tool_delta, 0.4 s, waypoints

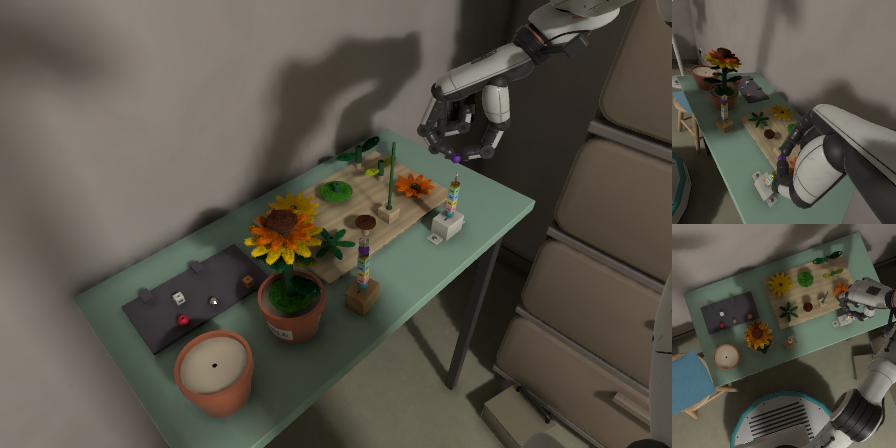R 195 441 653, -7 97 -23, -96 -1 27, 0, tips 24 50 155, 26 80 157, 9 64 89, -15 61 79, -31 59 72. Base. Camera 1368, -1 67 74, 100 2 0

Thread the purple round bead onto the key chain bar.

R491495516501499502499t501507497i501494497m500500500r500500500l501500500 B500500500
